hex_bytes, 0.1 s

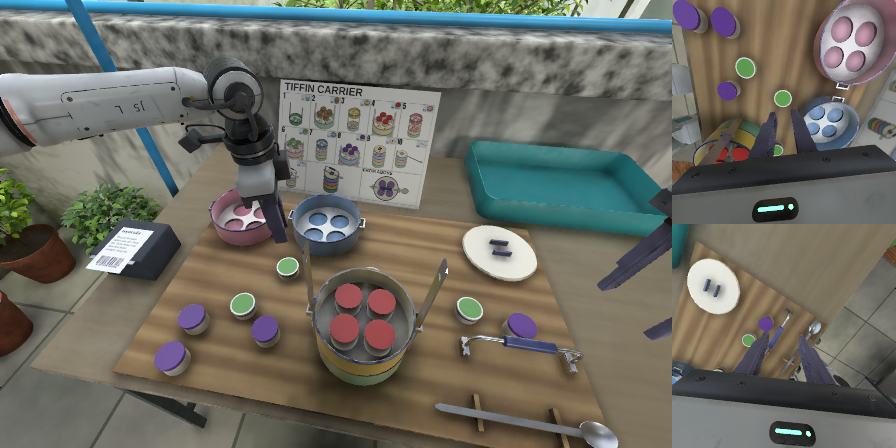R 372 323 171, 0 100 1, 23 1 -97, 55. L -105 394 363, 8 100 1, -13 0 99, 26. Base. Camera 547, 0 72 69, 100 0 0

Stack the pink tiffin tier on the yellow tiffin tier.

8008008008008008009228E789C85280C8248A3CB1800800800
